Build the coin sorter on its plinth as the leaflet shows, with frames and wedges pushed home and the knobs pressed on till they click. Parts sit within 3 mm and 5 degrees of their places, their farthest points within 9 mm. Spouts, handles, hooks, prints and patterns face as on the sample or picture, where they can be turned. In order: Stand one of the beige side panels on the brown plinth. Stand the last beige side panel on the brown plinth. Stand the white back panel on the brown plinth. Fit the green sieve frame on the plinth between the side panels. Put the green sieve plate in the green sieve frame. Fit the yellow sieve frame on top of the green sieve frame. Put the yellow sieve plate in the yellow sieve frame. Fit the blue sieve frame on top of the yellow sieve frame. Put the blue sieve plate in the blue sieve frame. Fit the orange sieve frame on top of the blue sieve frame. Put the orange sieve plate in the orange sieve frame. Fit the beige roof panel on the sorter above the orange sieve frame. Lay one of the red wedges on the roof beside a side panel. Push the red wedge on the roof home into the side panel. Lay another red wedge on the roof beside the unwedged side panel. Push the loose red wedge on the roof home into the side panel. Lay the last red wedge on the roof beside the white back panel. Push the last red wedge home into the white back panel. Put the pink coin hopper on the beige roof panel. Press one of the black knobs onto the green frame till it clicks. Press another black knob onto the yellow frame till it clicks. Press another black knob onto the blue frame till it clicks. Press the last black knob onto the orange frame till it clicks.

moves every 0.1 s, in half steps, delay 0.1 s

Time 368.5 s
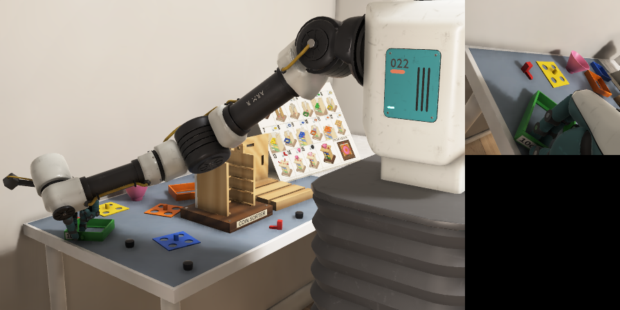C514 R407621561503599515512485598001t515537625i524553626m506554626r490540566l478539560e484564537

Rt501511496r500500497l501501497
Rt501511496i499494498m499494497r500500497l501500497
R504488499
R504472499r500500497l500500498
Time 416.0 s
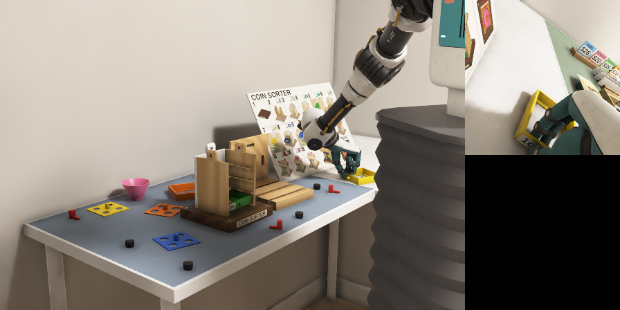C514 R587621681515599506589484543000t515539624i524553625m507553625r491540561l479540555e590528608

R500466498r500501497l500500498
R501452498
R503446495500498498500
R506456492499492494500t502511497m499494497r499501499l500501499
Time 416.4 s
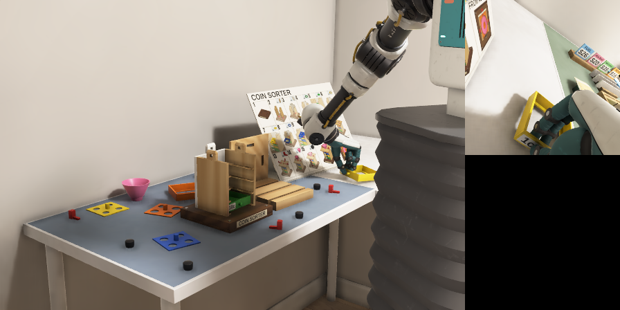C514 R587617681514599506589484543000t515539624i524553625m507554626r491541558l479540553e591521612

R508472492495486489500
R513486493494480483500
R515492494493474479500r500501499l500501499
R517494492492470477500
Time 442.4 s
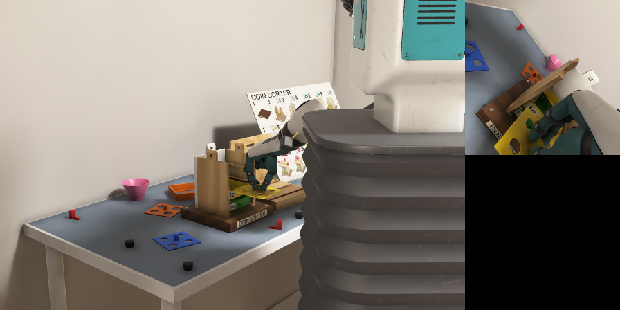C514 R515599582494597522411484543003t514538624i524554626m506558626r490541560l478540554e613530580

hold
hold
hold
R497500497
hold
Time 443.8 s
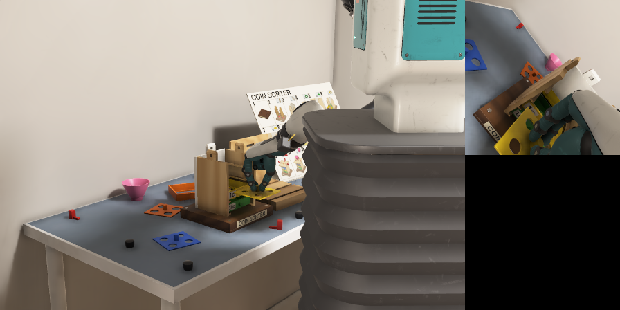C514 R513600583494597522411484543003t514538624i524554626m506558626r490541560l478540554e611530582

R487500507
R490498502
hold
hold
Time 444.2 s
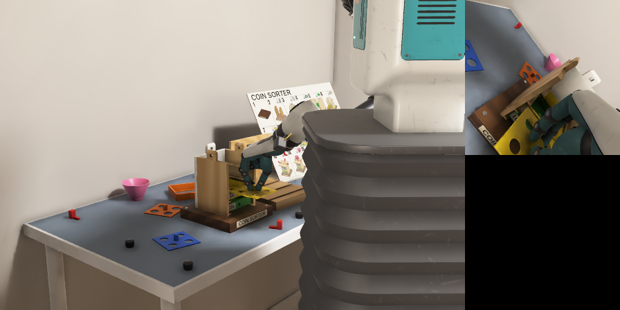C514 R512600585494597522411484543003t514538624i524554626m506558626r490541560l478540554e609529584

hold
R498492499
R496488499
R492490502
R487496507
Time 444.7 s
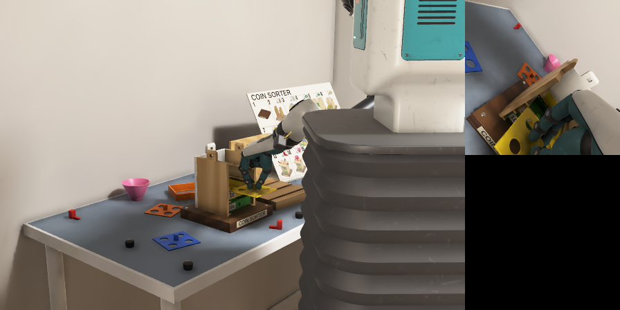C514 R512599585494597522411484543003t514538624i524554626m506558626r490541560l478540554e608527587

R479500515
R468500522
R456500531
R448500539
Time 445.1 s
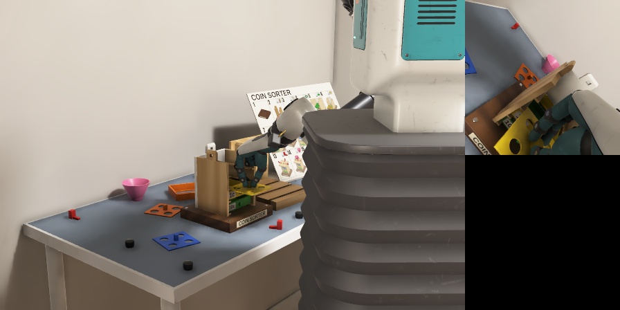C514 R508599589494597522411484543003t514538624i524554626m506558626r490541560l478540554e603525591

R444498542
R450498539
R459498528
R472498519
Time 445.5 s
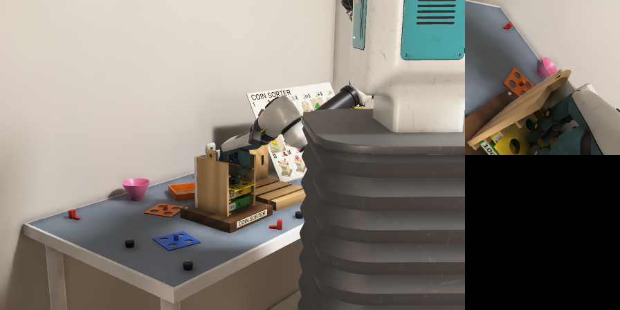C514 R497600598494597522411485543003t514538624i524554626m506558626r490541560l478540554e593526596

R485498508
R494500499504500501500
hold
R499500496506500501500
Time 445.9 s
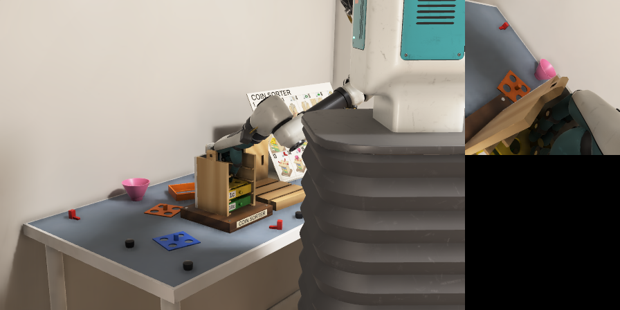C514 R494600600494597523411484543003t514538624i524554626m506558626r490541560l478540554e592528595

R499498496
R499500496504500499500
R499500494
R498500492
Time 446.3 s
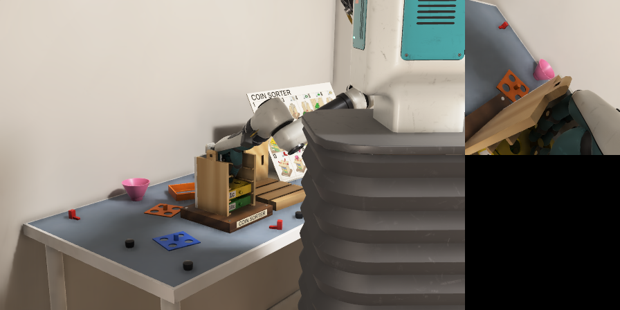C514 R494600600494596526411483543003t514538624i524554626m506558626r490541560l478540554e594531592

R498498490
R498498490
R498500492
R499502496498500500500
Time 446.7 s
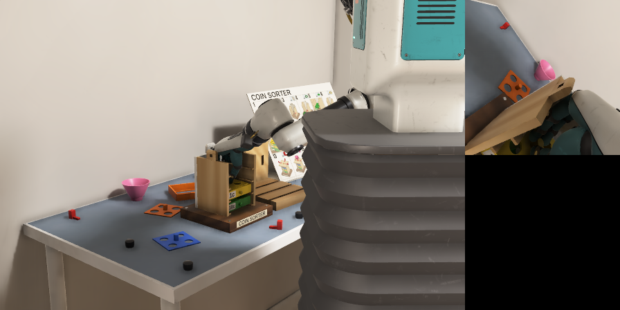C514 R494600599494596526411483543003t514538624i524554626m506558626r490541560l478540554e595534590

R498504499
R498504500496500499500
R497508503496500499500
R496514507496500499500
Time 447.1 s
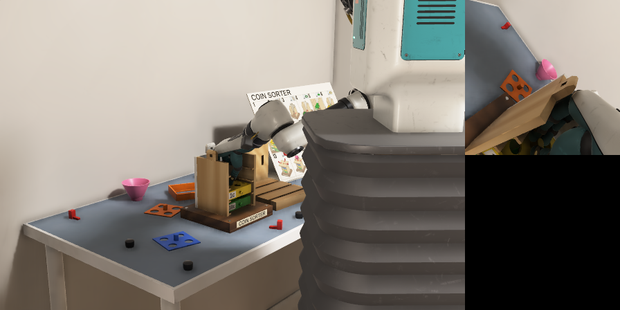C514 R494601598494597525411483543003t514538624i524554626m506558626r490541560l478540554e595534590

R495516505496500499500
R496512501
R498506499
hold
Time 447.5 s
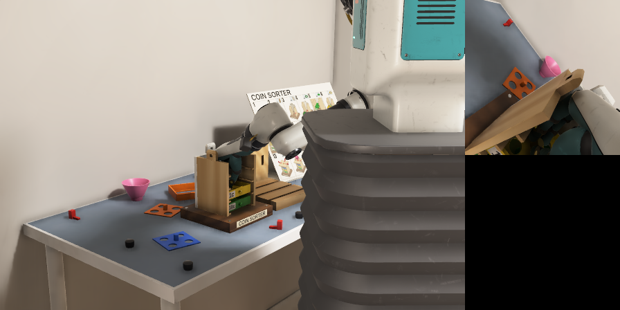C514 R494604600494597522411485543003t514538624i524554626m506558626r490541560l478540554e594535589

hold
hold
R497498497t502505499i499497499m500497499
Rt501502500i500499500m500499500
Rt500499500i500501500m500501500
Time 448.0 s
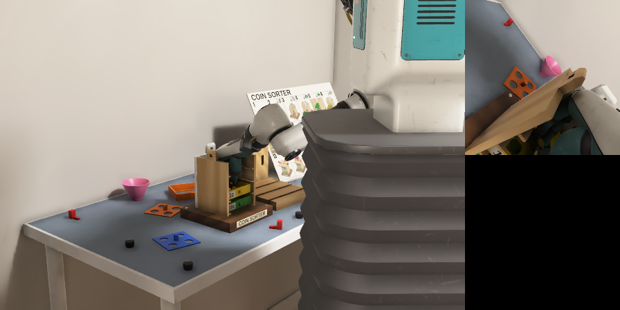C514 R494605600494597522411485543004t514538625i524554626m506558626r490541560l478540554e594536588

Rt500497500i500503500m500503500
Rt500495500i500505500m500505500
hold
Rt500496500i500503500m500501500
Rt500496500
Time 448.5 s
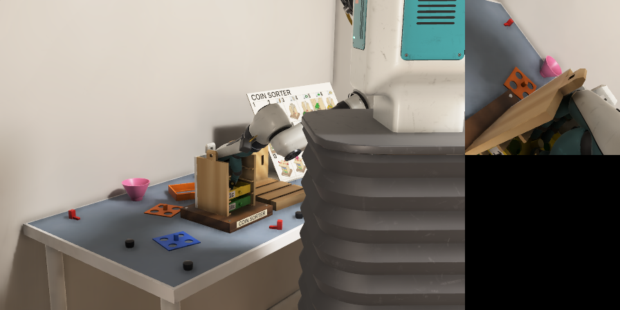C514 R494605600494597522411485543011t514535624i525558626m506563626r490541560l478540554e594536588

hold
hold
R500496498t501497500
R500484498
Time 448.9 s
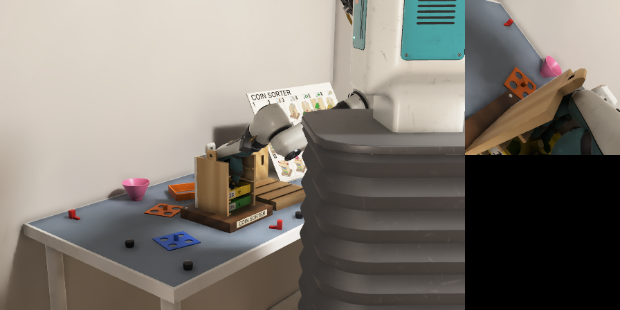C514 R494605600494597522411485543014t514532624i524560626m506562626r490541560l478540554e594536588

R499472496t501499500i500501500
R504470491t500501501i500502500m500499500r500500502l500499502
R514476482r500498503l501499504
R535484467t500502500i499501500r500498503
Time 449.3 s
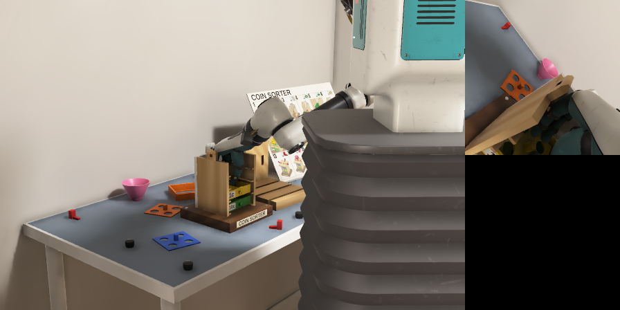C514 R495600599494597522411485543016t514531625i524561626m506562626r490541561l478540555e593530593

R552490452r500499503l501500503
R564494439
R565494437t500499500i500501500m500501500r500500502l500500502
R545486438501498498500r500500502
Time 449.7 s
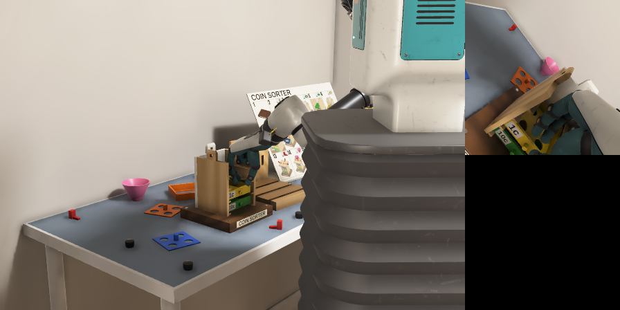C514 R506598589494597522411485543014t515532624i524562626m506562626r490540564l479539559e600525593

R520478440504496493500
R491468436507492488500r500501501
R471460437511490485500
R453460441510486481500
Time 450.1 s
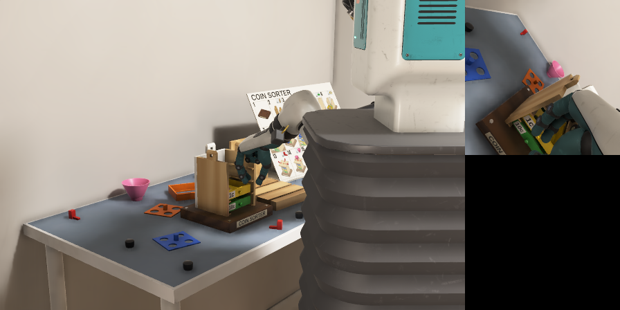C514 R509592576499596527409488539016t514531624i524562626m506562626r490540566l478539560e610545566

R439466451508484475500
R423476469503480470500
R408490493498478467500
R398502520494480466500
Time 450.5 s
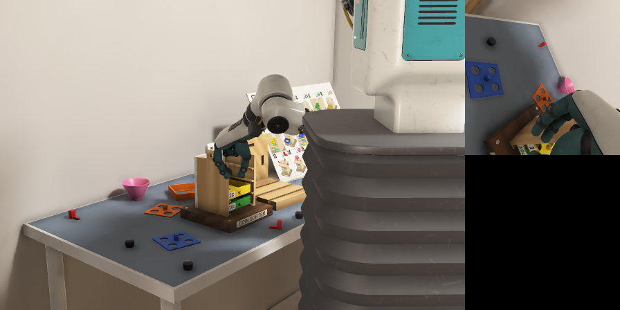C514 R497588569511595530404502528016t514531625i524562626m506562626r490540566l478539560e594562548

R397510541491484469500
R400514555490486474500
R407516566487486480500
R414516572486488485500
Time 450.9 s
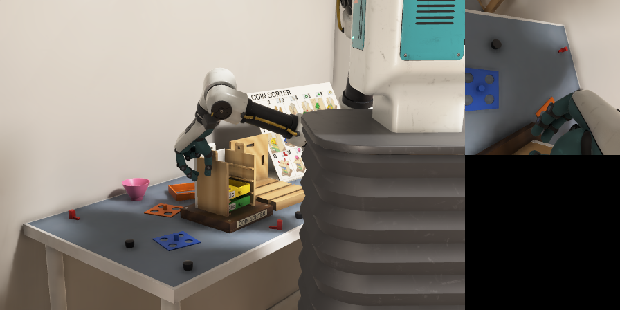C514 R477591578528592526404524516016t514531625i524563626m506562626r490540566l478539560e565564560

R423516582485490489500
R433518588487490497500
R447520597488486503500
R469520604490484509500
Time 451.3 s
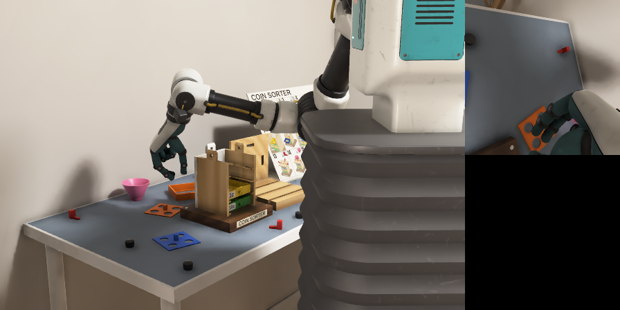C514 R462595595533592519406532505016t514531625i524563626m506563626r490540566l478539560e547556572

R491520609493482512500
R513524606495480515500
R534528601498476517500
R549528593500474516500
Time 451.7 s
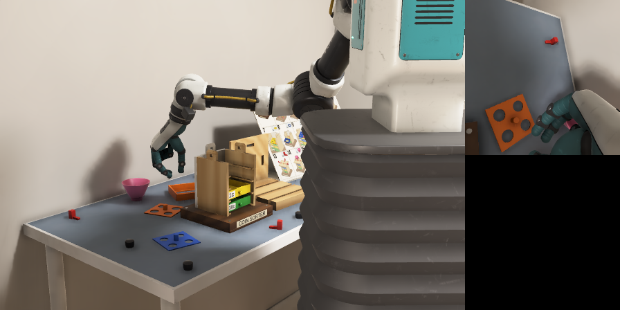C514 R460600617524596518404525491016t514531625i524563626m506563626r490540566l478539560e546546584

R554528588500476516500
R548522573499480515500
R535516551500484510500
R522508530501490506500
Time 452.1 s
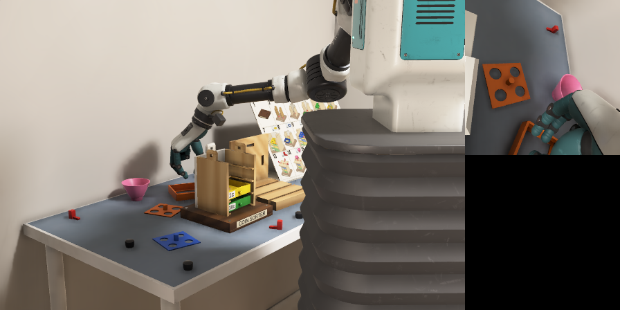C514 R470606634511597520404515475016t514531625i524563626m506563626r490540566l478539560e555536595

R509502510
R504498501
hold
hold
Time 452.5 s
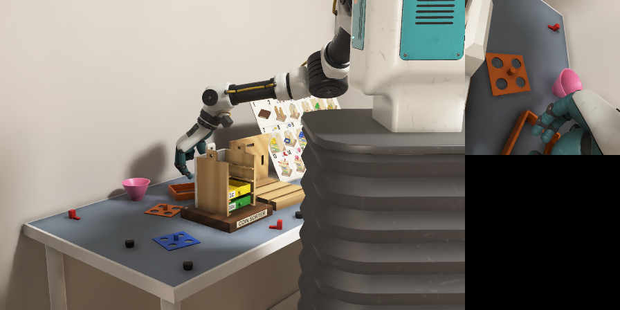C514 R471607637508597521405514473016t514531625i524563626m506563626r490540566l478539560e556534597

hold
hold
hold
R503496495
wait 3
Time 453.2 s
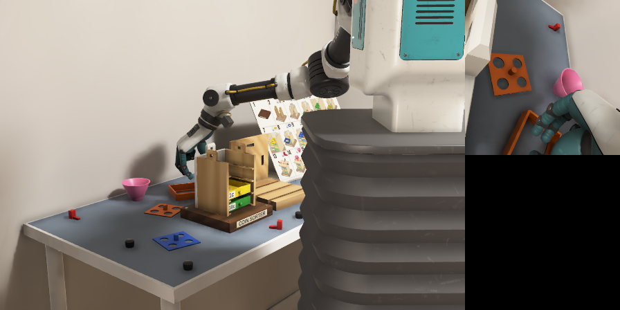C514 R472607637508597521405514473016t514531625i524563626m506563626r490540566l478539560e556534597

B500499500
B498496501
B495492504
B493487506
B491482507
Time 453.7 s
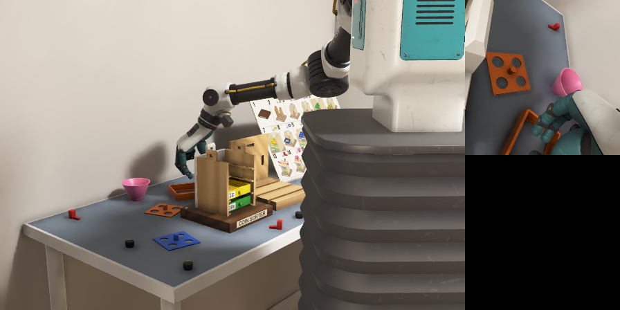C514 R471607638508597521405514472016t514531625i524563626m506563626r490540566l478539560e557534598

B488478509
B486475510
B485472511
B484469513
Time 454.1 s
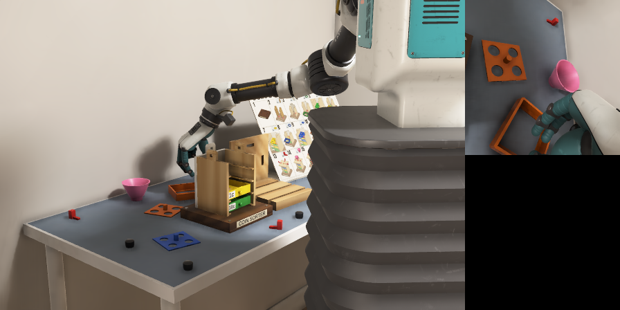C514 R472607645508597521406514470016t514531625i524563626m506563626r490540566l478539560e558534607

B482467514
B482466514
B482465514
B481465514
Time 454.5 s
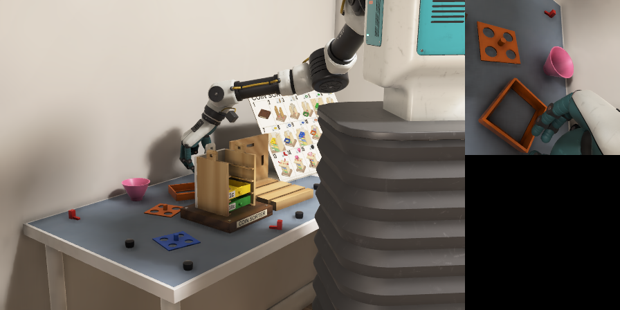C514 R473607657507597521407514465016t514531625i524563626m506563626r490540566l478539560e561534625

B481466514
B483467514
B484468513
R500496498 B485472512
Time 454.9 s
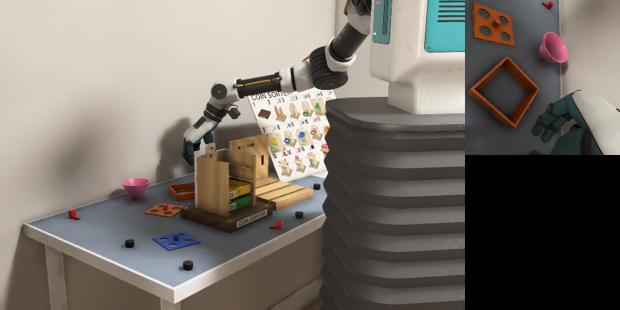C514 R474607666506597521409514462016t514531625i524563626m506563626r490540566l478539560e563534636

B486475510
B488478509
B490482508
B492486506
